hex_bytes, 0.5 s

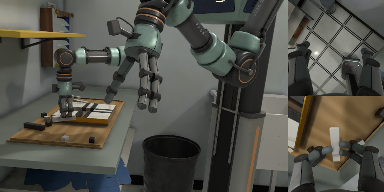R -298 333 1007, 0 100 0, 50 0 -87, 14, tips 0 -17 129, 12 14 130, -12 14 130. L -26 121 491, -22 92 -32, -55 16 82, 126, tips 0 75 145, 12 -74 147, -12 -74 147. Base. Camera 410, 1 22 97, 100 -6 0

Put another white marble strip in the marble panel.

A865667FF7FD7FD350FFF800800800800800800800800800800800800800800800000800800800800800800800800800800800800
